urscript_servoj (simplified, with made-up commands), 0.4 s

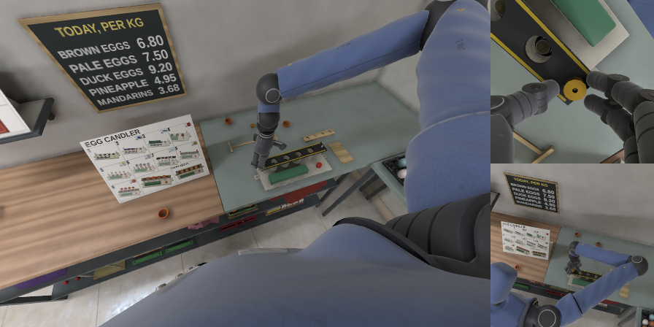R joints 96 44 -118 127 -69 -10 33, 563 -215 98, -1 0 -100, -73 68 0, 30, tips 0 -27 177, 15 26 178, -15 26 178. Torso joints 805. Base. Head -14 56. Camera 125 -24 788, 54 -13 -83, -25 -97 0
servoj([1.6792, 0.7656, -2.0555, 2.2124, -1.1983, -0.1746, 0.5705])
rq_move(205)
set_thumb([0.000, -0.027, 0.177])
set_index([0.015, 0.026, 0.178])
set_middle([-0.015, 0.026, 0.178])
set_torso([0.805])
set_base([0.000, 0.000, 0.0000])
set_head([-0.2486, 0.9798])

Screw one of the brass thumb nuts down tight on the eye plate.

servoj([1.7001, 0.7476, -2.0897, 2.2100, -1.1722, -0.1732, -0.1992])
rq_move(204)
set_index([0.015, 0.025, 0.178])
set_torso([0.807])
set_base([0.000, 0.000, 0.0001])
